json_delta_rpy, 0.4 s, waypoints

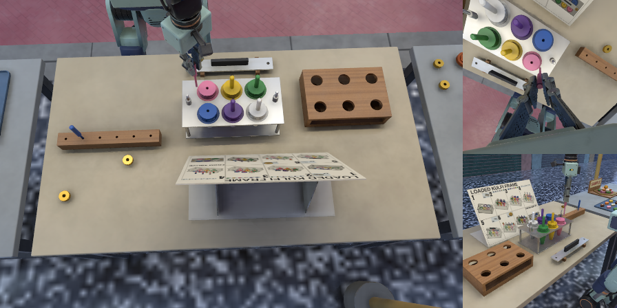R 356 138 232, 0 -1 -100, 70 -72 1, 11. Base. Camera 866 207 1022, -32 2 -95, 5 100 1

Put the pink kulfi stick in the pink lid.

{"arm": {"position": {"x": -2.0, "y": 29.0, "z": 4.5}, "rotation": {"roll": 0.3, "pitch": 0.0, "yaw": 0.0}, "grip": 0.05}, "base": {"forward": 0.0, "left": 0.1, "turn_left": 0.0}}
